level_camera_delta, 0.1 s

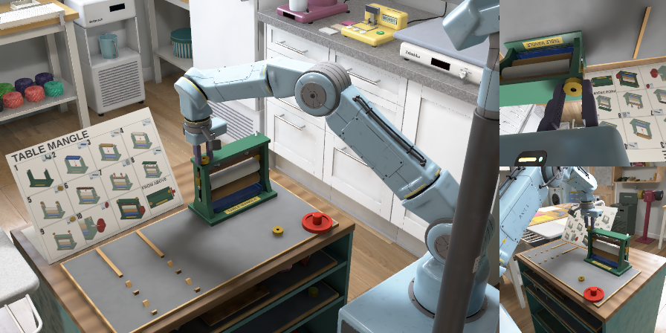R -138 800 1343, 0 100 0, -74 0 -67, 26. Base. Camera 1005, -1 52 85, 100 2 0

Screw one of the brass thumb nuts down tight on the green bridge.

R497501506499556500474 B500500500
